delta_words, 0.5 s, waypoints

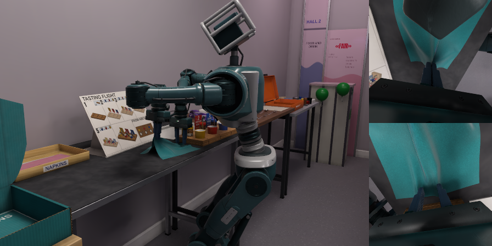R -16 396 1561, 0 100 0, -81 0 58, 33. L -124 340 1420, -5 100 -8, 80 -1 -61, 2. Base. Camera 1263, 0 19 98, 100 0 0

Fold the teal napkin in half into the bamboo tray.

R left 6 near 5 ccw 1 open 17 L right 0 tipaway 0 close 2
